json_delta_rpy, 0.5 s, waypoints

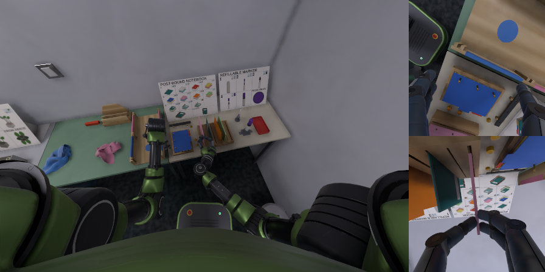R 543 16 910, 95 26 -18, -26 97 0, 0, tips 0 -7 144, 12 8 146, -12 8 146. L 532 279 901, 0 0 -100, 82 57 0, 126, tips 0 75 145, 12 -74 147, -12 -74 147. Base. Head 2 58. Camera 102 3 1648, 52 1 -85, 3 -100 0

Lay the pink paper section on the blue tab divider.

{"right": {"position": {"x": -1.3, "y": 3.6, "z": 110.6}, "rotation": {"roll": 7.6, "pitch": 0.3, "yaw": 1.5}, "thumb": {"thumb_x": 0.0, "thumb_y": 27.4, "thumb_z": -18.6}, "index": {"index_x": 0.0, "index_y": -23.9, "index_z": -12.8}, "middle": {"middle_x": 0.0, "middle_y": -23.9, "middle_z": -13.0}}, "left": {"position": {"x": -0.1, "y": -0.3, "z": 0.1}}, "base": {"forward": 0.2, "left": -0.2, "turn_left": 0.0}}
